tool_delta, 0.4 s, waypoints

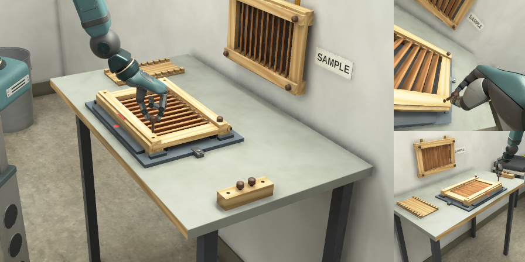R -108 654 1351, 0 100 0, 100 0 2, 4, tips 15 33 124, 15 61 126, 6 44 63. Base. Camera 763, 1 46 89, 100 -1 0

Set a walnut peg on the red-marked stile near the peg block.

R500499504496501501496t502515495i502484495m500500500 B500500500
